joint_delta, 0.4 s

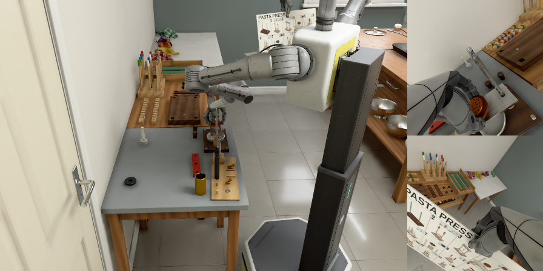R joints 25 112 -15 102 98 -77 39, 502 -624 561, -21 10 -97, 88 -41 -23, 0, tips 18 44 133, 26 56 136, 7 56 135, -11 46 60. L joints 70 21 -104 105 42 -97 151, 540 9 121, 0 1 -100, -77 -64 0, 49, tips 13 -17 134, 26 -81 135, 7 -83 135, -12 -47 60. Torso joints 854. Base. Camera -417 1334 1007, 53 -68 -51, -79 -61 0

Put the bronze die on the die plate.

R500500500499501499499500t499547469i491468480m498478486r500500500 L498499499496502501496485t501477496i499511498m500512497r500500500 B500500500
